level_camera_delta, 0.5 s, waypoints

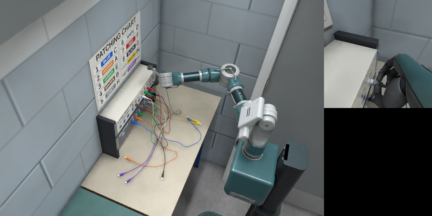R 3 1136 1296, -44 85 28, 43 -7 90, 0, tips 17 36 106, 19 57 109, 7 45 63, -11 43 56, -22 42 51. Base. Camera 1345, 3 72 69, 100 -4 0

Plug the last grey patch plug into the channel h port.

R500497500501504500500t506521487i505480484m500500500r500500500l501500500 B500500500
